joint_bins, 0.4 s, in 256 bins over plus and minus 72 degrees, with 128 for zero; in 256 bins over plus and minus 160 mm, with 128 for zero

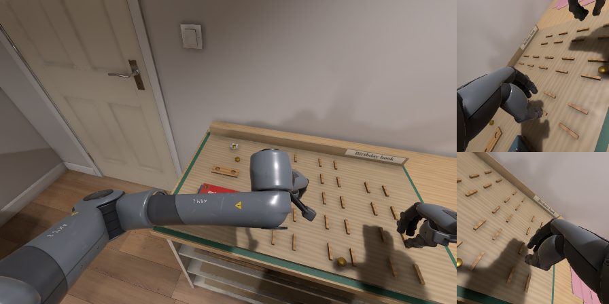R joints 34 147 -68 138 -99 16 -131, 339 -412 108, -2 0 -100, 95 -31 -2, 14, tips 17 32 124, 25 62 124, 6 62 125, -13 40 66. L joints 53 22 -66 119 32 -82 50, 427 -151 101, 0 0 -100, -71 70 1, 32, tips 17 -22 123, 26 -70 125, 6 -70 124, -13 -40 67. Torso joints 618. Base. Camera 133 2 558, 73 2 -68, 3 -100 0

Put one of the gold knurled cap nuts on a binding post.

128 128 128 128 128 128 128 37 128 128 128 128 128 128 128 128 128 128 128 128 132 97 113 114 110 107 161 75 128 126 129 128 127 128 128 129 128 128 128 128 128 128 128 128
